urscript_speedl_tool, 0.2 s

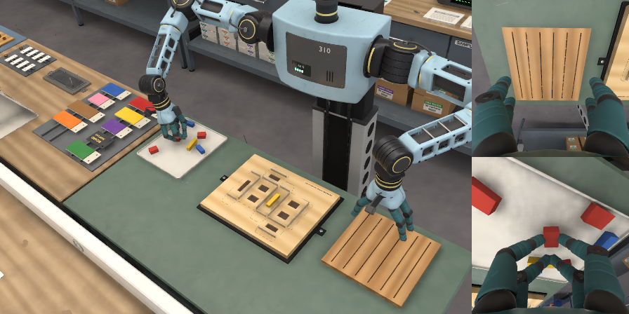R -316 1095 1316, 25 97 -8, 31 0 95, 15, tips 18 -14 129, 19 17 130, -19 4 130, -19 -5 130. L 267 972 779, 0 100 1, -76 0 65, 112, tips 18 66 131, 19 -66 131, -19 -66 131, -19 66 131. Base. Camera 1124, -7 68 73, 99 10 0

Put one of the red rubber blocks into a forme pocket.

speedl(in_tool([0.000, 0.000, 0.000, 0.00, 0.00, 0.00]), a=5) # right
rq_move(254) # right
set_thumb([0.000, 0.000, 0.000]) # right
set_index([0.000, -0.005, -0.002]) # right
set_middle([0.000, 0.000, 0.000]) # right
set_ring([0.000, 0.000, 0.000]) # right
speedl(in_tool([0.000, 0.000, 0.000, 0.00, 0.00, 0.00]), a=5) # left
rq_move(0) # left
set_thumb([0.000, 0.000, 0.000]) # left
set_index([0.000, 0.000, 0.000]) # left
set_middle([0.000, 0.000, 0.000]) # left
set_ring([0.000, 0.000, 0.000]) # left
set_base([0.000, 0.000, 0.00])
